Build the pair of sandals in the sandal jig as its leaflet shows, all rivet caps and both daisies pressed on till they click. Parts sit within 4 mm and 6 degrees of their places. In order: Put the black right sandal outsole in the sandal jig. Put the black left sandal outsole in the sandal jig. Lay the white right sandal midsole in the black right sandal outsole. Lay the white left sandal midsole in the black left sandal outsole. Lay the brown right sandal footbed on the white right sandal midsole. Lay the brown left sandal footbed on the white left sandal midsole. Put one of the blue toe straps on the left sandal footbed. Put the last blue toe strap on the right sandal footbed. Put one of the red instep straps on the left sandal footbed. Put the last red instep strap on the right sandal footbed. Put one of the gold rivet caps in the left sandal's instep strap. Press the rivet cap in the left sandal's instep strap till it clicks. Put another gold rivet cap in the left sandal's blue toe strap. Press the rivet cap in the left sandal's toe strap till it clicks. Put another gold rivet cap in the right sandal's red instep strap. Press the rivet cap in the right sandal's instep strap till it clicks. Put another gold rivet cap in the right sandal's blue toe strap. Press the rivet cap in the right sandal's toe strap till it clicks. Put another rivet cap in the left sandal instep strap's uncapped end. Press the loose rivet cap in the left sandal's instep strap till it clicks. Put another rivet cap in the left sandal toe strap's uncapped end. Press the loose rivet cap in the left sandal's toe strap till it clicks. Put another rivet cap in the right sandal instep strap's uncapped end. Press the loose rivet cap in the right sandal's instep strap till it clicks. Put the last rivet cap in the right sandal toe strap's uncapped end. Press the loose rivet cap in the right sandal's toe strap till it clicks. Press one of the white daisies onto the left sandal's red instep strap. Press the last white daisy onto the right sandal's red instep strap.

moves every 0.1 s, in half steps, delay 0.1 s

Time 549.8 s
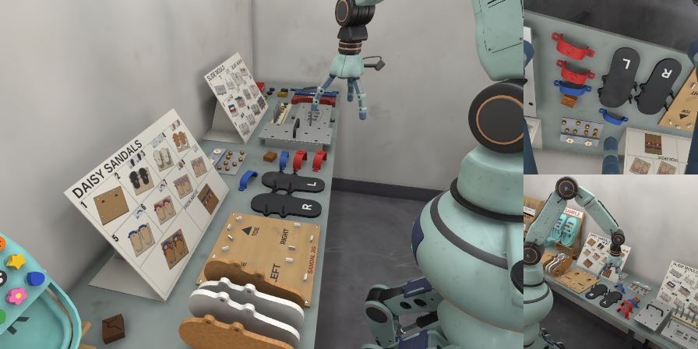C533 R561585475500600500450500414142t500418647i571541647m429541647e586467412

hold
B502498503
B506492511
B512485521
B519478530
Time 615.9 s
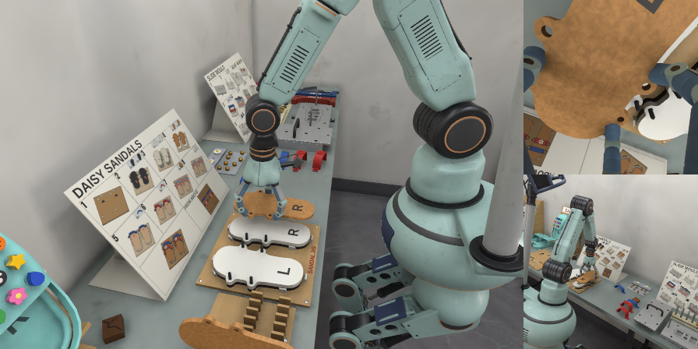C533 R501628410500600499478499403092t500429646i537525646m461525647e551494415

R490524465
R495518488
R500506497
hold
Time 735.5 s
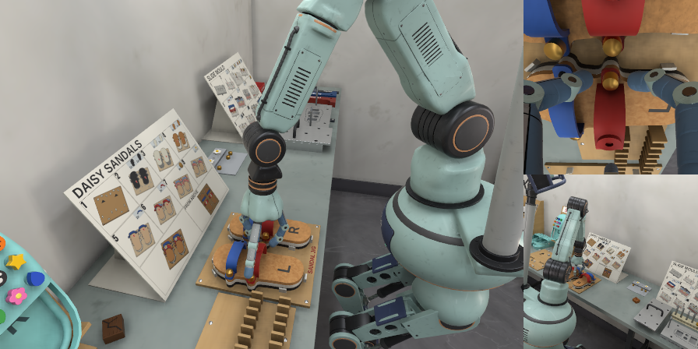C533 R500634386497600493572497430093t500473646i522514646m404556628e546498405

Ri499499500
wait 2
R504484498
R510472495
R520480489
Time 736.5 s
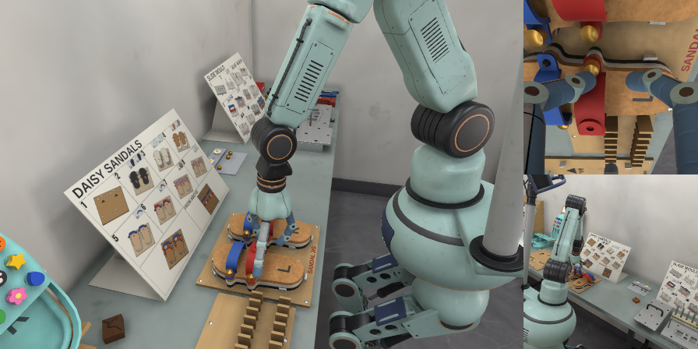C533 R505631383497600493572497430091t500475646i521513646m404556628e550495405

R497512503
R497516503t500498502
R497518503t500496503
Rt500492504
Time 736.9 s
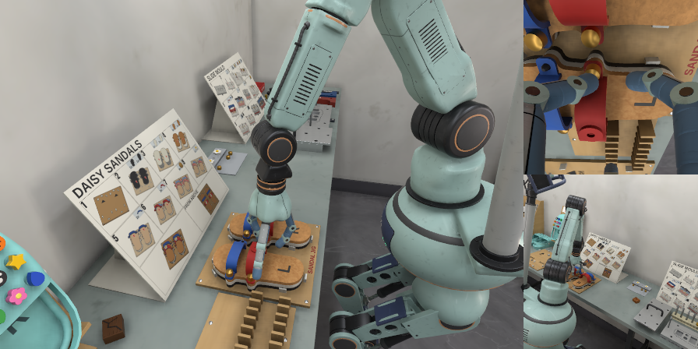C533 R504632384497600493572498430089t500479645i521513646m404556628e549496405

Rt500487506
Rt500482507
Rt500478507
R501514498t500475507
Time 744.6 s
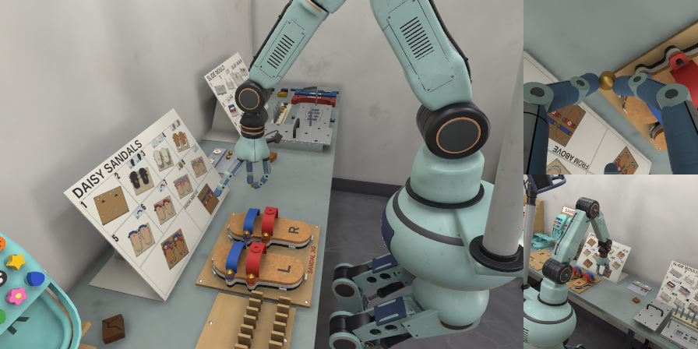C533 R493625431496600497521498402080t500479646i511504644m404556628e551495423

R493500391499456502500
R493500394499458502500
R493502394497458500500
R492506396497458500500
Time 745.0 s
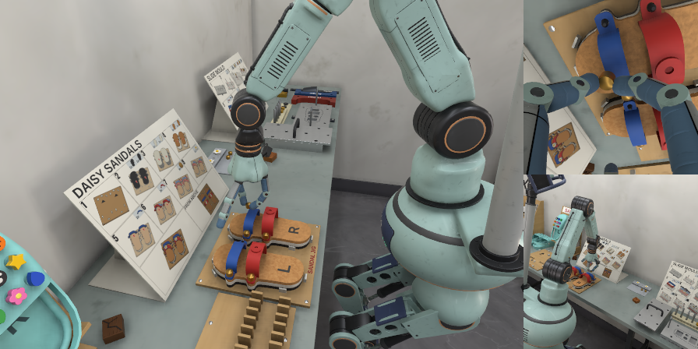C533 R492625407497600496552498414080t500479646i512504644m404556628e550495415

R491512403497460500500
R494526434497474500500
R497534466497488500500
R499524489499496502500
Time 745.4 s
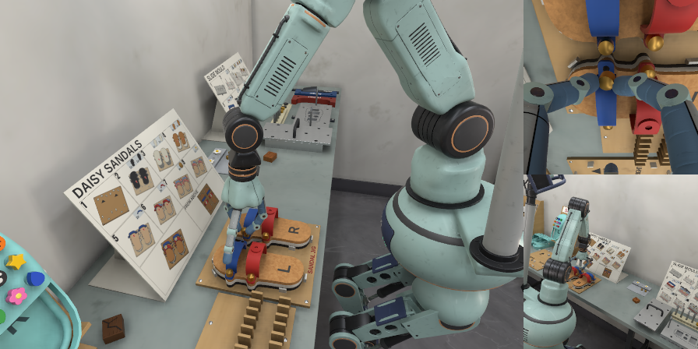C533 R490629389498600494571497429080t500479646i512504644m404556628e545498407

R500508497499498502500
hold
hold
R497506503
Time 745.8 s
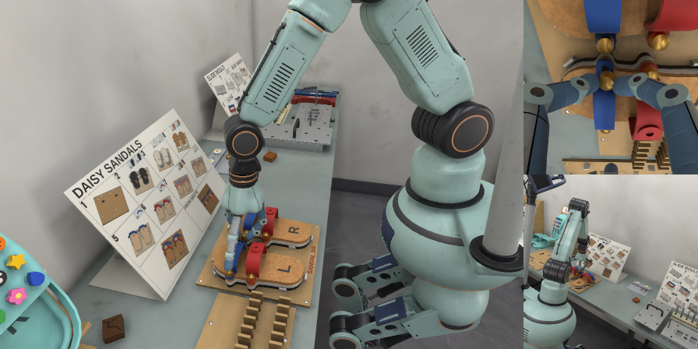C533 R490631389498600493572497431080t500479646i512504644m404556628e543500406

R495514503
R496514502
R499512502
hold
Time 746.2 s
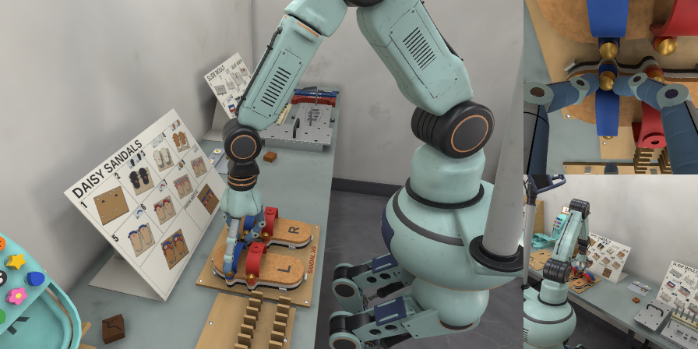C533 R489633389498600493572497430080t500479646i512504644m404556628e542501406

hold
hold
Rt500493500i508505499
Rt500490500
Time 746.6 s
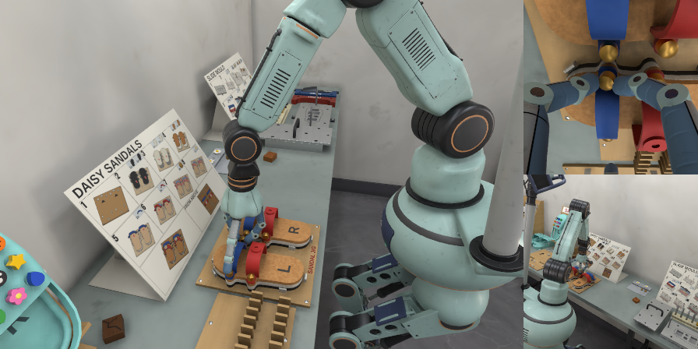C533 R489634389498600493572497430080t500479646i512504644m404556628e541502406

Rt500488500i508505499
Rt500497500i510507501
Rt500504500i505505502
Rt500506500i502503503
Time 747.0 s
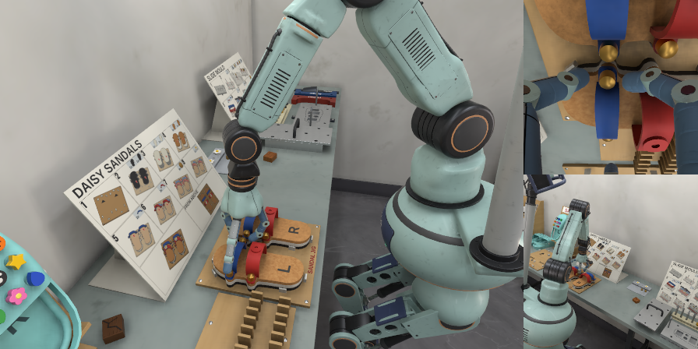C533 R489634389498600493572497430095t500469646i522510643m404556628e541502406

hold
Ri498500502
Rt500501500
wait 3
R496484499
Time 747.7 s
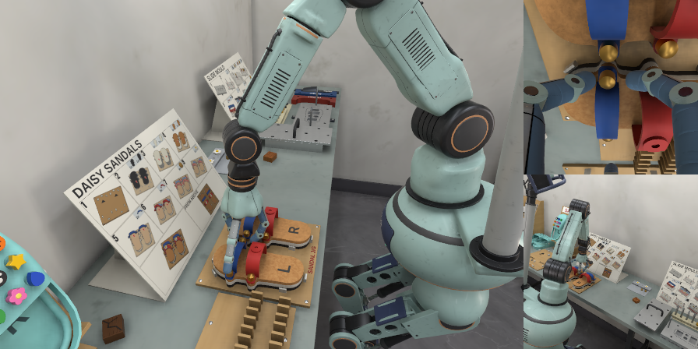C533 R489634389498600493572497430091t500475646i522512647m404556628e541502406

R490472499
R477478502
R466496503
R475508502
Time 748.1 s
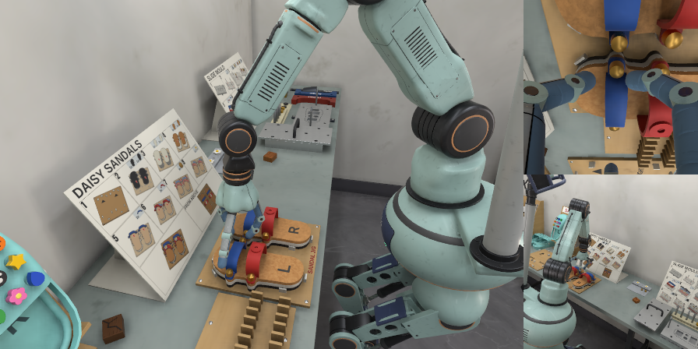C533 R486630389497600493572497430091t500475646i522512647m404556628e542501406

R492512501
R500512500500500500500
R504512501
R504516501
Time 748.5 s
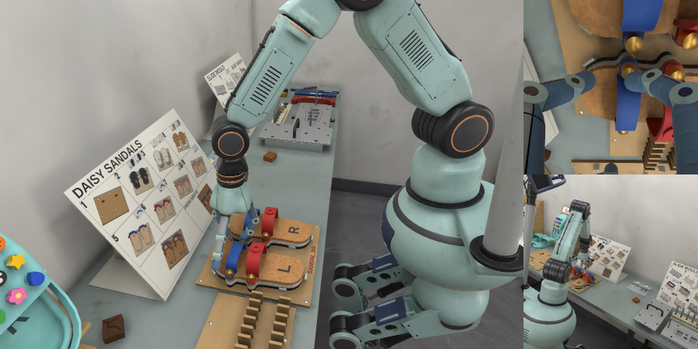C533 R484632390498600493572497430090t500475646i520511646m404556628e540503406

R503518500i504502503
R500516500i507504505
Ri508504505
Ri509504505
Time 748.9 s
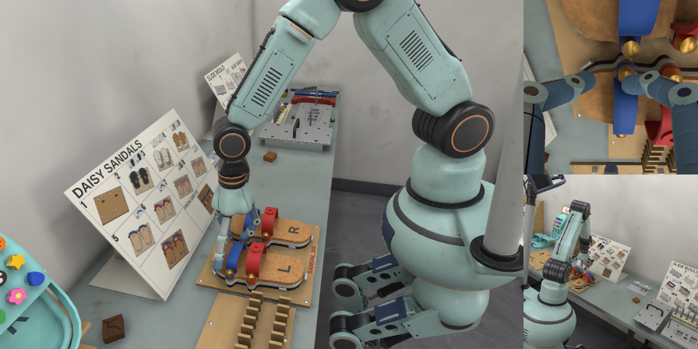C533 R484633390498600493572497430089t500475646i517511644m404556628e539503406

Ri511504505
R500512500i512504505
R502492501i513504505
R502470510499502502500i513504505
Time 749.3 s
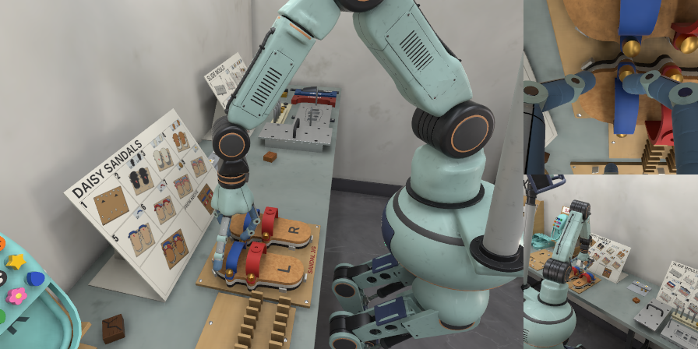C533 R484632390499600493572497430090t500475646i519512645m404556628e539503406

R505464546499508502500i508503503
R509472584500512500500i496499499
R510484601501516498500i492498498
R511494607501518498500i492497497
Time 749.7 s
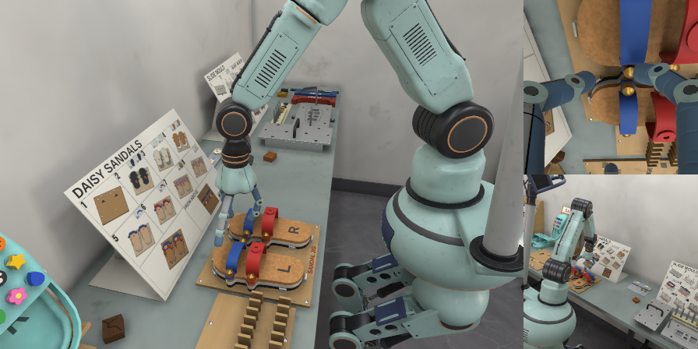C533 R486626403498600493567496426096t500475646i528515649m404556628e544499411

R512500608501518498500i495498498
R510500608502516501500
R511500607502516501500
R512500608501516498500
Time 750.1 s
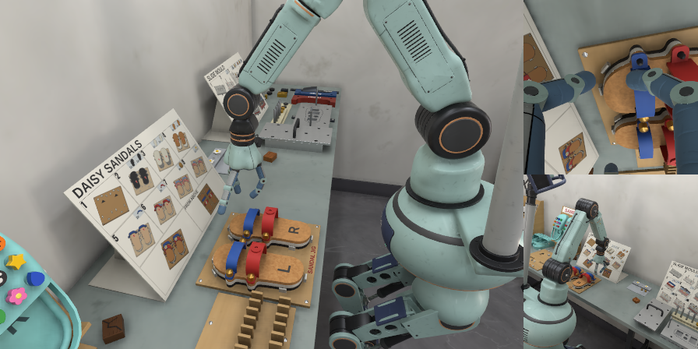C533 R489625427497600493556496417092t500475646i522512647m404556628e547497421

R512502608501516498500
R511502613503518500500
R511500610503518500500
R511500610501518498500
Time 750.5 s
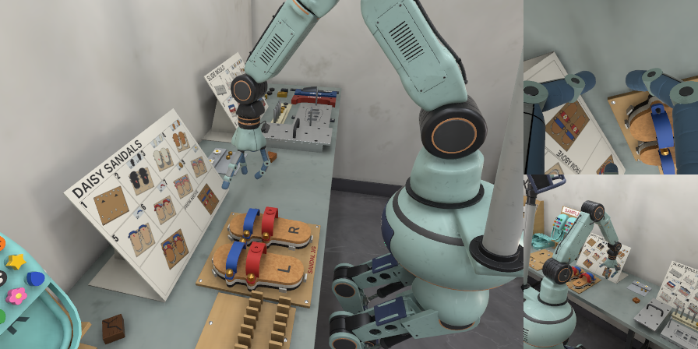C533 R492626451496600494545496411092t500475646i522512646m404556628e548498430

R511502610501518498500
R507502609503518500500
R498504609503520500500
R487506607503522500500
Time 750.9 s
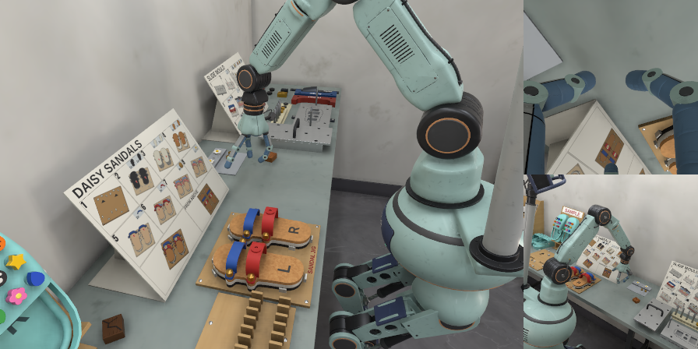C533 R494626475496600495532496405092t500475646i522512646m404556628e547502440

R473510606502524501500
R459514600502526501500
R444518589500528500500
R431522583500530500500
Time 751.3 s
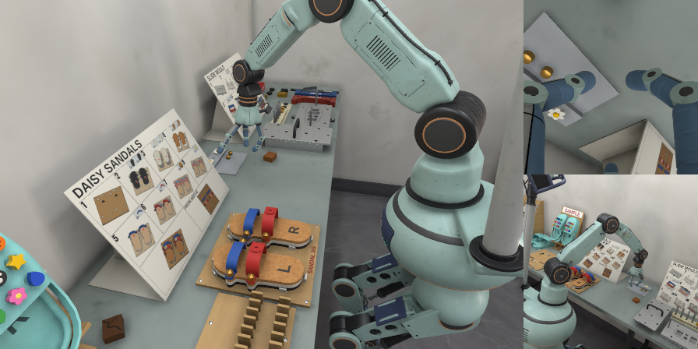C533 R487628498495600496514496401091t500475646i522512646m404556628e543512452

R426526574502530501500
R428530565503528503500
R447536547502520501500
R468540528502512501500
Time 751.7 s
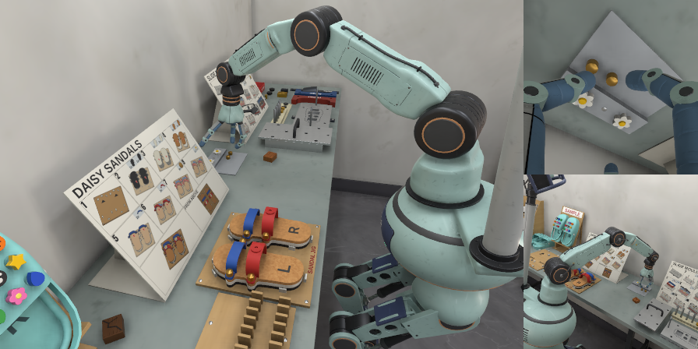C533 R472634514495600497492496400091t500475646i522512646m404556628e535532462

R485526511
hold
hold
hold
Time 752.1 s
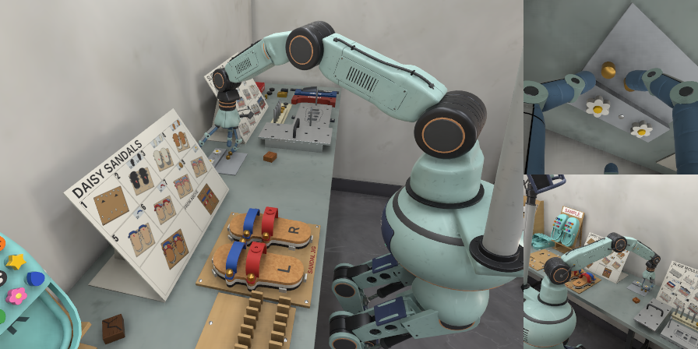C533 R470639516494600497489497401091t500475646i522512646m404556628e533541465

R499512502
R497524503500500503500
R497526503
R500518500
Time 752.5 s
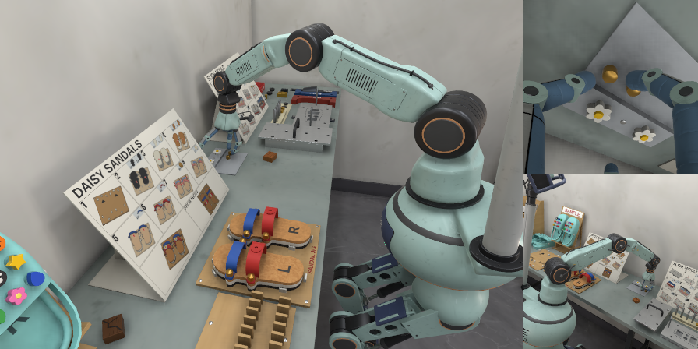C533 R469642516493600497489497401091t500475646i522512646m404556628e532542465

R500510500
hold
hold
hold
Rt500510500i492496500
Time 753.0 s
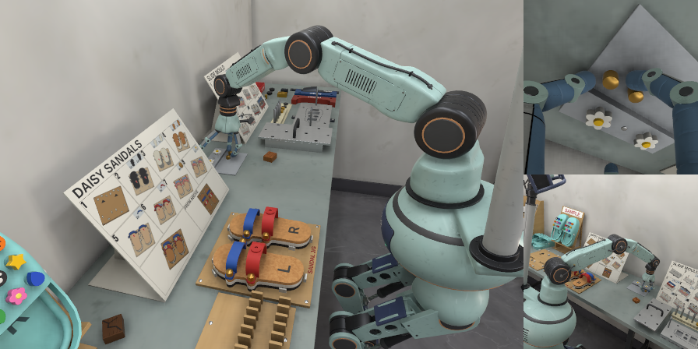C533 R469644517493600497489497401091t500475646i522512646m404556628e532543466

hold
Rt500508500
Ri496498500
Ri497498500
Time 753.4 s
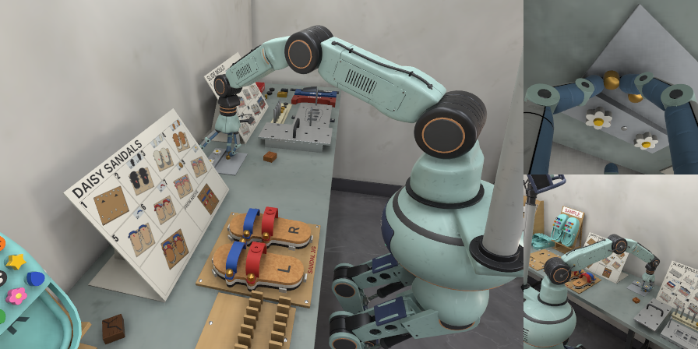C533 R469644517493600497489497401081t500484647i515509647m404556628e532543466

Rt500502500i496497499
Ri495496499
Rt500503500i494495498
Rt500503499i495495497
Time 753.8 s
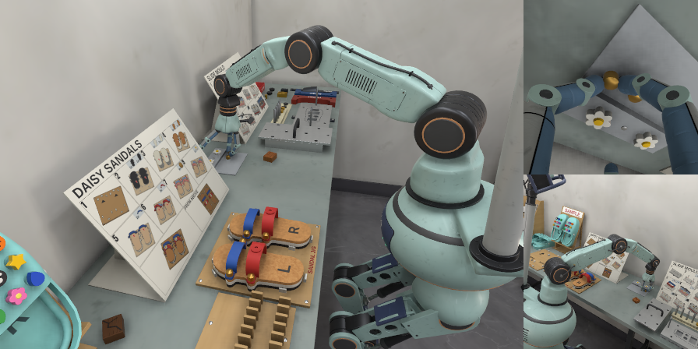C533 R469644517493600497489497401079t500484647i513508647m404556628e532543466

Ri495494496
hold
hold
R500486500
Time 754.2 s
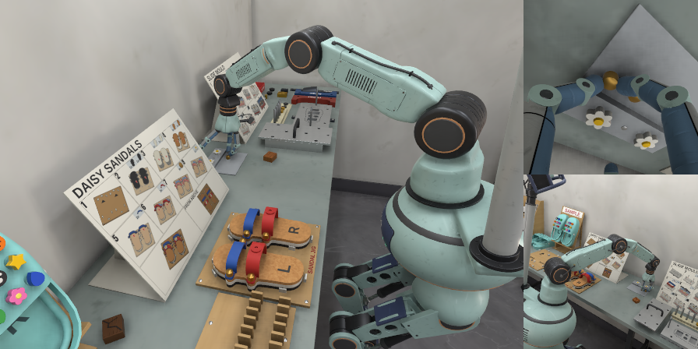C533 R469644517493600497489497401078t500484647i512508646m404556628e532543466

R504472495
R520468477500496500500
R538470456500490500500
R555476436500484500500
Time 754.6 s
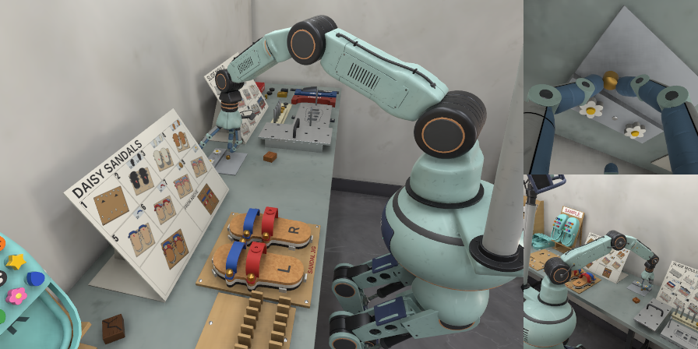C533 R472638513493600497491497400078t500484648i512508646m404556628e533537464

R564484426500482497500
R566488423500482497500
R565490421498482499500
R566492420498480499500
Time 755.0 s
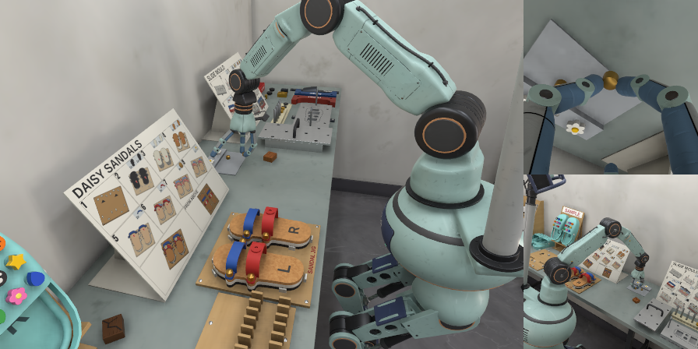C533 R486635497493600497504497400078t500484648i512508646m404556628e539519455

R566492420500480497500
R563492420500482497500
R560492417498480499500
R557490415498478499500
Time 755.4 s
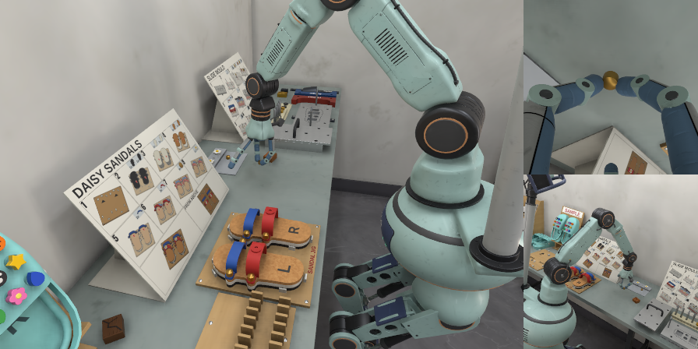C533 R500633479494600497519498402078t500483648i512508646m404556628e546506446

R553490411498476499500
R544490406498476499500
R535488401498474499500
R522488400498472499500
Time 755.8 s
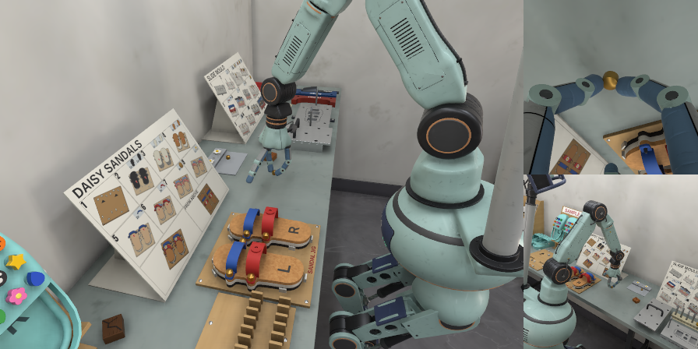C533 R510631458495600496536498407078t500483648i512508646m404556628e553496436

R511488398498470499500
R498486398498470499500
R488486397498470499500
R483492401497470500500
